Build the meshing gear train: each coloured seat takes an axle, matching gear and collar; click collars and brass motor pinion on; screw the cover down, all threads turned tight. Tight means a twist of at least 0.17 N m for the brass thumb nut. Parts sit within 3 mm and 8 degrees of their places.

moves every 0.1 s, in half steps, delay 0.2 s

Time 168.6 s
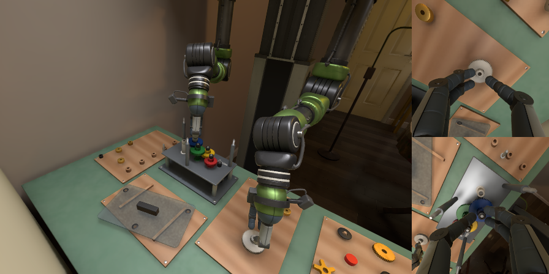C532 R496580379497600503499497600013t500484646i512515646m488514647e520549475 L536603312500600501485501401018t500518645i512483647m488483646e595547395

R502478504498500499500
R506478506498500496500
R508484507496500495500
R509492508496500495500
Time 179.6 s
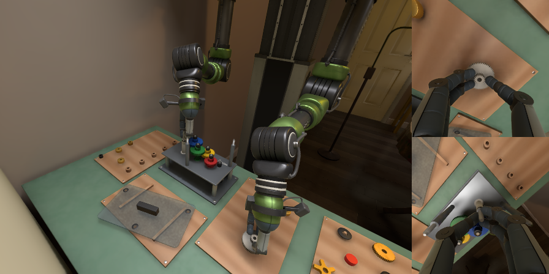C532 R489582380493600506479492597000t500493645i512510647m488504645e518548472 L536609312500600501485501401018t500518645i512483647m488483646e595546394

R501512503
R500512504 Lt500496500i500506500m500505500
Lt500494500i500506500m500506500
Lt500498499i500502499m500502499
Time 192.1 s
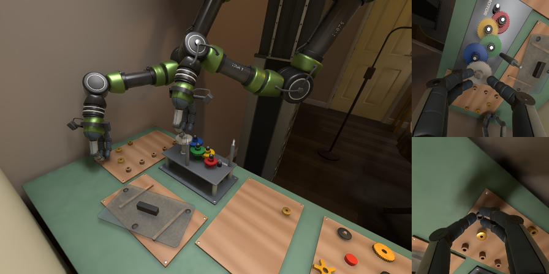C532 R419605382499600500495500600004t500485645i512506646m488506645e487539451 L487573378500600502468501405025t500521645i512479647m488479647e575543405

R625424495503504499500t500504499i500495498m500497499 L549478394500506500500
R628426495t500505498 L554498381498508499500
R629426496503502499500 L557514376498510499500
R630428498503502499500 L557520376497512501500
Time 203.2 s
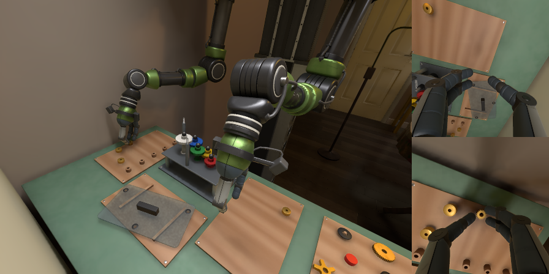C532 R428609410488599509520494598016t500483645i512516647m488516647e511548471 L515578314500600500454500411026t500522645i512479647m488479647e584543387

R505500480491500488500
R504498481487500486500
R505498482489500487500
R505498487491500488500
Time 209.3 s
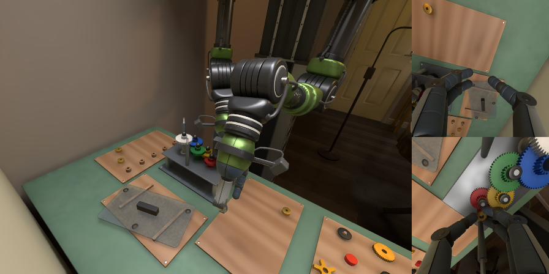C532 R517590363499600503484497599007t500487645i512512647m488510647e519548464 L516578313500600500454500411026t500522645i512479647m488479647e584543387

Rt500499500i500501500m500501500
Rt500498500i500502500m500502500
Rt500497500i500504500m500503500
Rt500497500i500504500m500504500
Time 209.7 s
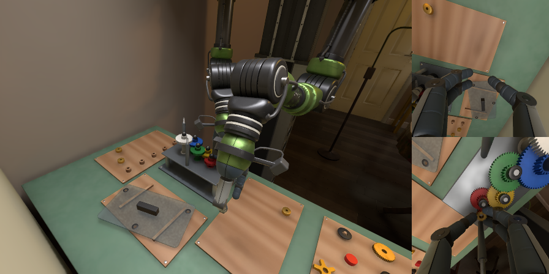C532 R517590363499600503484497599009t500486646i512512647m488511647e519548464 L516578313500600500454500411026t500522645i512479647m488479647e584543387

Ri500504500
Rt500500499i500504500
hold
Ri500504501
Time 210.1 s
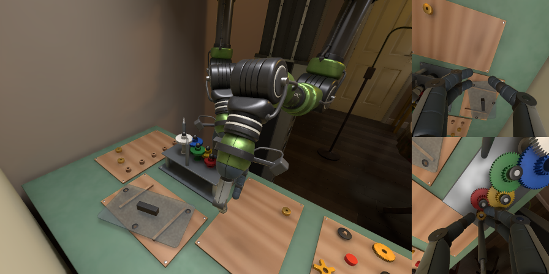C532 R517590363499600503484497599015t500483645i512515646m488515647e519548464 L516578313500600500454500411026t500522645i512479647m488479647e584543387

hold
Ri500504501
R499498502
R499494502
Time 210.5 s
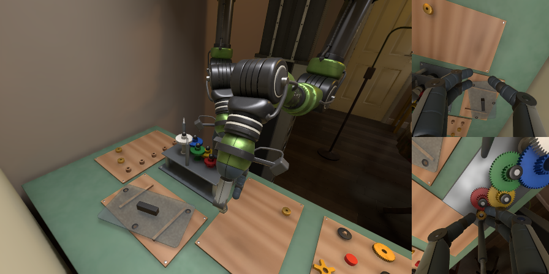C532 R517590363499600503484497599015t500484645i512516646m488515647e519548464 L516578313500600500454500411026t500522645i512479647m488479647e584543387

R501488503
R502484504
R505482507497498498500
R507486508494498499500m500501500
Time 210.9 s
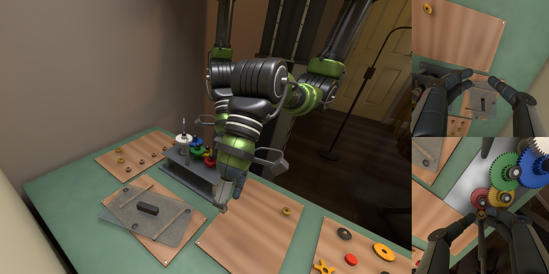C532 R517589363499600503484497599016t500484645i512518647m488515647e519548464 L516578313500600500454500411026t500522645i512479647m488479647e584543387

R508492509494500499500t500499501i500499500
Ri500498500
hold
hold
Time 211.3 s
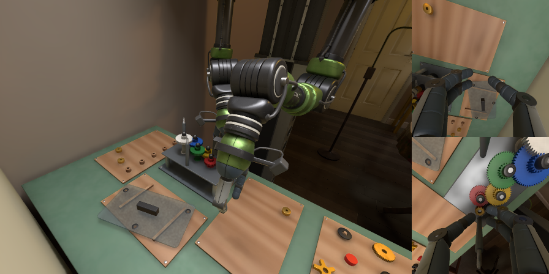C532 R518587364499600500483500599017t500483645i512518647m488516647e520548466 L516578313500600500454500411026t500522645i512479647m488479647e584543387

hold
R502500501t500505500i500494500m500494500
R503502502
R503504502t500506500i500493500m500494500
Rt500506499i500493499m500493499
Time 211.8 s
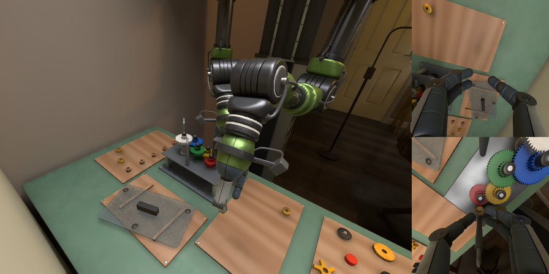C532 R518587364500600500484500599010t500486646i512514647m488513647e520548467 L516578313500600500454500411026t500522645i512479647m488479647e584543387

R502504501t500506499i500493499m500494499
R501506503t500505500i500494500m500495500
R501510503t500501500i500499500m500499500
R500514504t500503499i500497499m500497499
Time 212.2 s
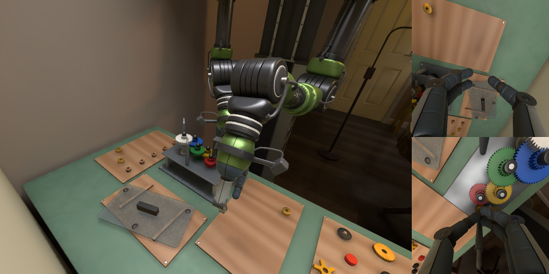C532 R518588364500600500484500599000t500493645i512506647m488506647e520548467 L516578313500600500454500411026t500522645i512479647m488479647e584543387

R500518504t500506497i500495497m500494497
R500528507i500494498m500494498
R499534509501500498500i500496499
R499538509t500502500i500498500m500497499
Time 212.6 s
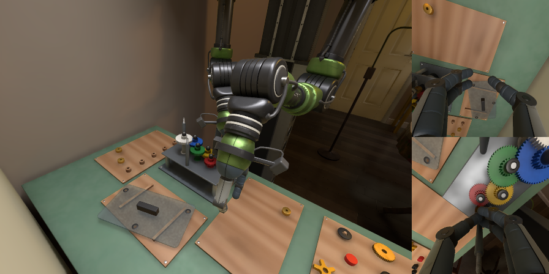C532 R518589364499600499483501599000t500495644i512503645m488504646e520548467 L516577314500600500454500411026t500522645i512479647m488479647e584543387

R500528507
R501514505
R500502504
R501492503
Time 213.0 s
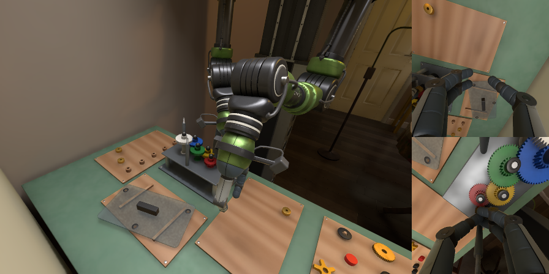C532 R518590364500600498484502599000t500496643i512503645m488504646e520548467 L516577314500600500454500411026t500522645i512479647m488479647e584543387

R501490503t500503499i500497499m500496498
Ri500497499
hold
hold
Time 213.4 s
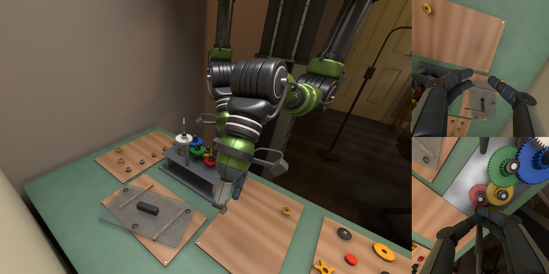C532 R518589364500600500483500599000t500496644i512503645m488503646e520548467 L515578313500600500454500411026t500522645i512479647m488479647e584543387

hold
R502498501
R502488501t500502499i500498499m500498499 L491504504
R502470501t500494500i500506500m500506500 L476510509
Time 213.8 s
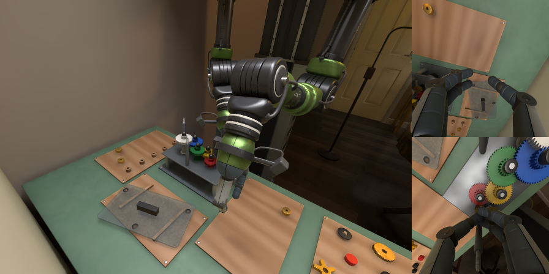C532 R518588364500600500483500599000t500496644i512503645m488503646e520548467 L516578314500600500454500411026t500522645i512479647m488479647e584543387

R493446505500498500500t500485501i500515501m500515501 L451522518
R479424513500496500500t500483502i500517501m500517501 L423536530500498500500
R451418525 L399546536500494500500
R418428538500500500500 L383554544500488500500
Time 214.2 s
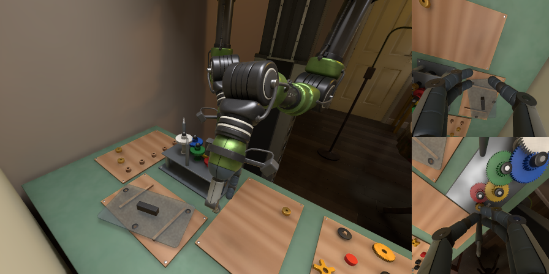C532 R517582365500600500483500598014t500483645i512515646m488515647e519548466 L509581315500600500454500411026t500522645i512479647m488479647e581542387

R390450548 L377556545498486499500
R374472555500502500500 L375558546498484499500
R368490553 L375556546497484501500
R363504551 L377556545499484502500
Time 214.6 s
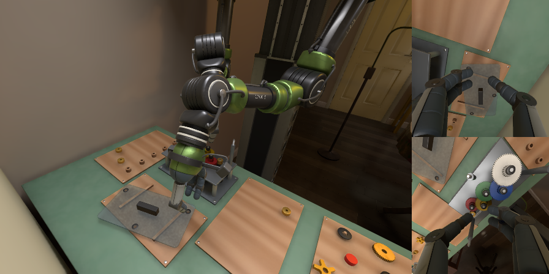C532 R505573370500600500483500598026t500478646i512521646m488521647e518548466 L492589321501600500459501409026t500522645i512479647m488479647e573539385

R362514543 L394548541499488502500
R361522538 L417538533
R363530530501496503500 L445524524
R363538525501494503500 L471512514
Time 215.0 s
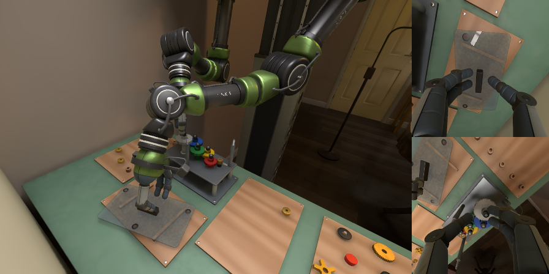C532 R479574378501600500483501599026t500478646i512521646m488521647e515548467 L471598328501600500467500405026t500522645i512479647m488479647e553527383

R366544518499492502500
R366552513500492500500
R369560508500490500500
R373568504499488502500
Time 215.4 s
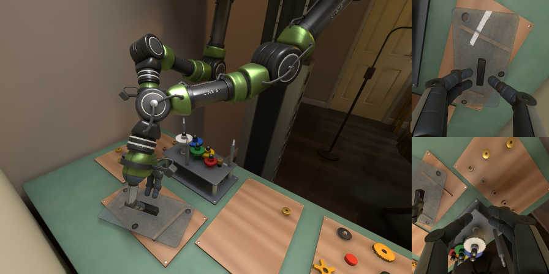C532 R457581382501600500479500598026t500478646i512521646m488521647e508547463 L467600330500600500468500405026t500522645i512479647m488479647e549523382

R382578501499488502500
R396588500499488502500
R419588500499488502500
R450578499499490502500
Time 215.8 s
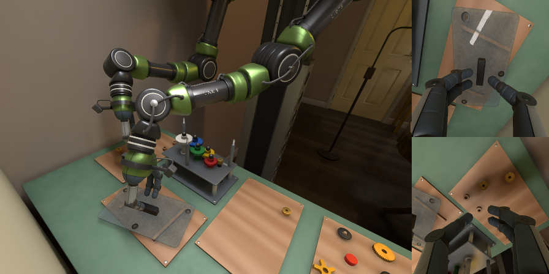C532 R437593382501600500473500596026t500478646i512521646m488521647e497543456 L467600330500600500468500405026t500522645i512479647m488479647e549524383

R475556499
L504498500
hold
R502502501
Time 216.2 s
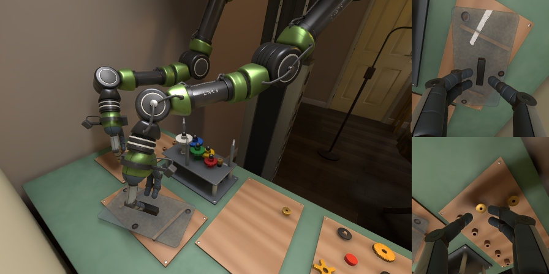C532 R430604382501600500469501595026t500478646i512521646m488521647e491541453 L467600330500600500468500405026t500522645i512479647m488479647e550524383

hold
hold
hold
hold
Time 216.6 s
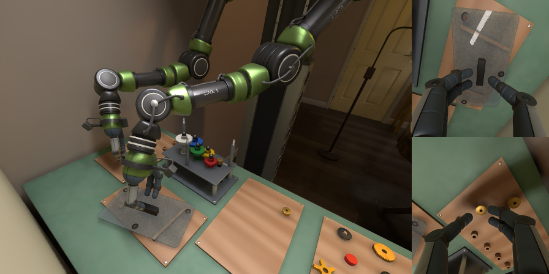C532 R430605382500600499469501595026t500478646i512521646m488521647e491541453 L467600330500600500468500405026t500522645i512479647m488479647e550524383

R503496499
L505498499500498500500
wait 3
L502498501
R504498500
hold
L503506502
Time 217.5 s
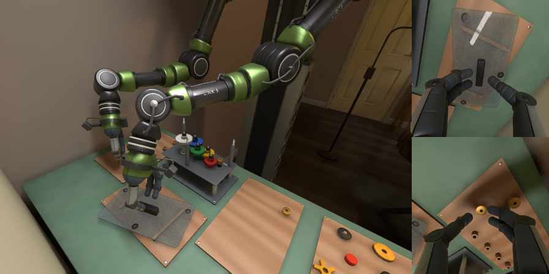C532 R430604381500600499469501595026t500478646i512521646m488521647e491541453 L468600329500600500468500405026t500522645i512479647m488479647e549523382

L505514503501502503500
L505526503
L505532503
L503530502500500500500
L504522500
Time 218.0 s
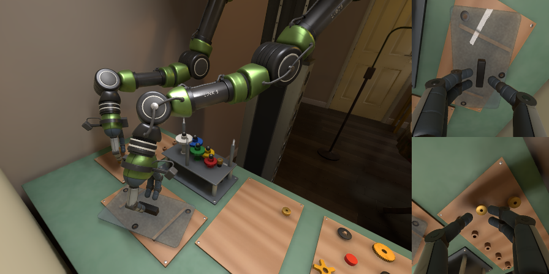C532 R430604381500600499469501595026t500478646i512521646m488521647e491541453 L468603330500600500468500405026t500522645i512479647m488479647e549523382

L504514500
hold
hold
hold
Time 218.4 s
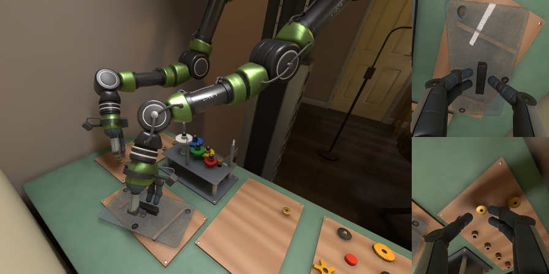C532 R430604381500600499469501595026t500478646i512521646m488521647e491541453 L468607330500600500468500405026t500522645i512479647m488479647e547521381

hold
Lt500496500i500505500m500505500
hold
Lt500495500i500505500m500505500
Lt500495500i500505500m500505500
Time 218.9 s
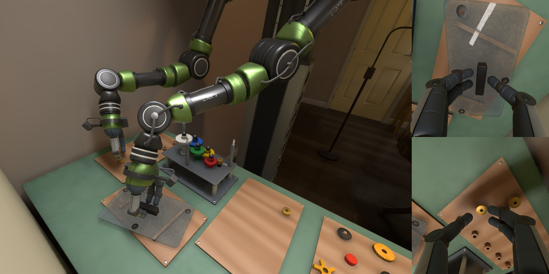C532 R430604381500600499469501595026t500478646i512521646m488521647e491541453 L468607330500600500468500405021t500520645i512482647m488482647e547521381

Lt500496500i500505500m500505500
Lt500501500i500505500m500505500
Lt500495498i500504498m500504498
L503498502t500483493i500512495m500512495
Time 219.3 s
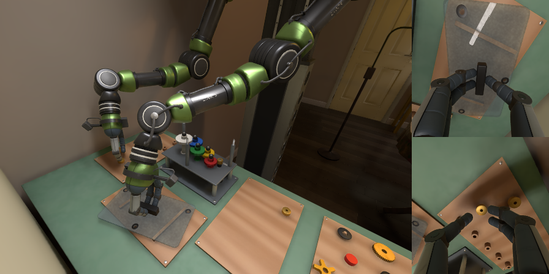C532 R430604381500600499469501595026t500478646i512521646m488521647e491541453 L468607330500600500468500405014t500517646i512486647m488487647e547521381

Lt500472485i500519490m500519490
Lt500470483i500522489m500522489
Lm500523489
hold
hold
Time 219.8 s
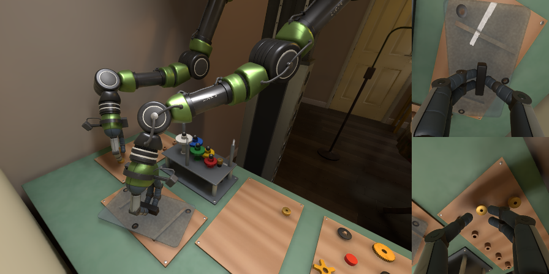C532 R430604381500600499469501595026t500478646i512521646m488521647e491541453 L468607330500600500468500405010t500514644i512487646m488487646e547521381

hold
L504480500
L504458500
L507426504500502500500
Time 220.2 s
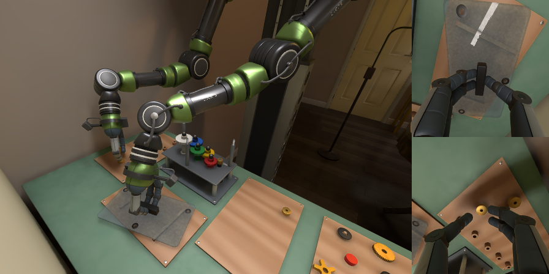C532 R430604381500600499469501595026t500478646i512521646m488521647e491541453 L468607330500600500468500405010t500514644i512487646m488487646e548521381

L512398507502504501500
L521380516502506501500
L533372523503508499500
L545374537503510499500
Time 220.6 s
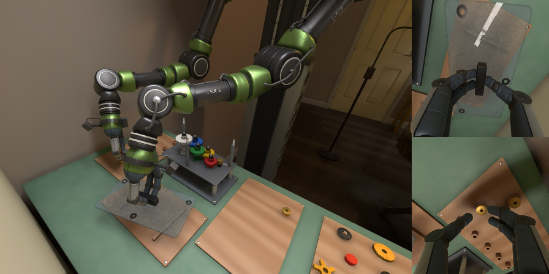C532 R430604381500600499469501595026t500478646i512521646m488521647e491541453 L469593331499600500466500406009t500514644i512487646m488487646e553527384

L556382548503510499500
L568396562503512499500
L576410576502514497500
L581424588502516497500
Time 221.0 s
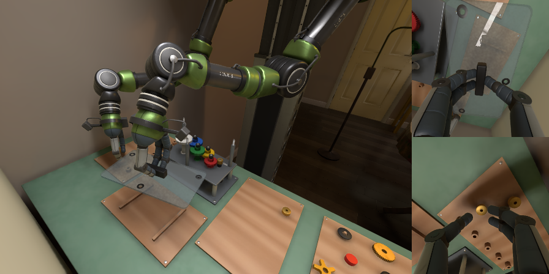C532 R430604381500600499469501595026t500478646i512521646m488521647e491541453 L476574337499600501461501408009t500514644i512487646m488487646e561534389

L580438599502520497500t500473485i500523489m500523488
L577452606504522498500
L573466613504524498500
L566484614504524498500
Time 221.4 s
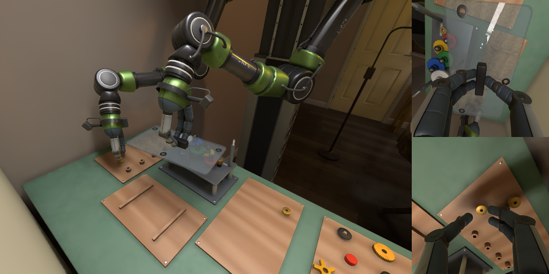C532 R430604381500600499469501595026t500478646i512521646m488521647e491541453 L489563352501600502452502412009t500514644i512487646m488487646e572540396

L557502609503524499500
L542522584501520498500
L527532554501514498500
L513526526
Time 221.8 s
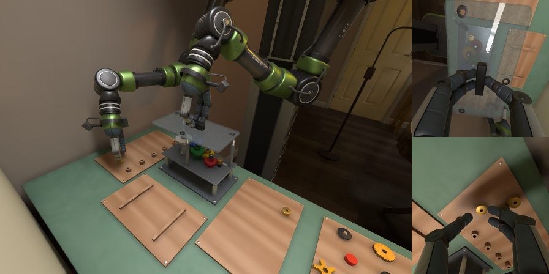C532 R430604381500600499469501595026t500478646i512521646m488521647e491541453 L497562368501600503442503418009t500514644i512487646m488487646e580544401

L506516510
hold
hold
hold
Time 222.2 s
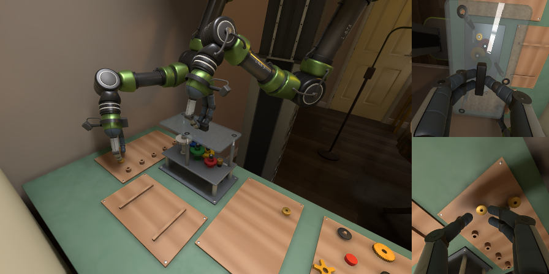C532 R430604381500600499469501595026t500478646i512521646m488521647e491541453 L499566373502600503439504421009t500514644i512487646m488487646e585546404

hold
R502504501502498501500 L504500500501500503500
R501514503 L506506501
R501524503 L506508501501498503500
R502528504 L504508500
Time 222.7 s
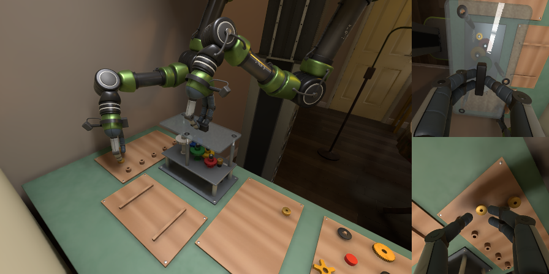C532 R430605381500600500468500595026t500478646i512521646m488521647e491541453 L500567373502600503439504421009t500514644i512487646m488487646e586546404

R503526502 L504510500
R502520501 L504512500
R502512501 L503514502
L502516501
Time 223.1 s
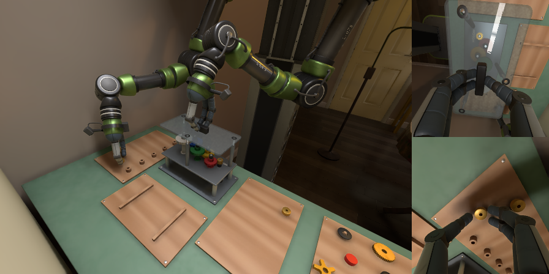C532 R430609382500600500468500595026t500478646i512521646m488521647e491541453 L500568373501600504439504421009t500514644i512487646m488487646e587546404

L502518501
L502518501
L502514501
L502510501
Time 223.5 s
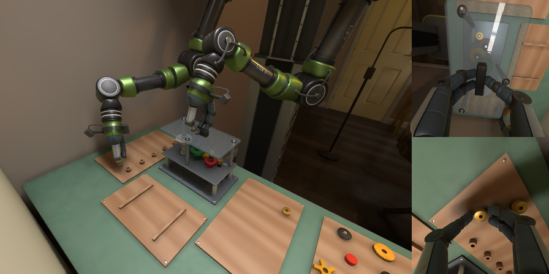C532 R430611382500600500468500595026t500478646i512521646m488521647e490541453 L500571373501600504439504421009t500514644i512487646m488487646e588546405

hold
hold
hold
Rt500506500i500495500m500494500 Lt500486494i500512495m500513495
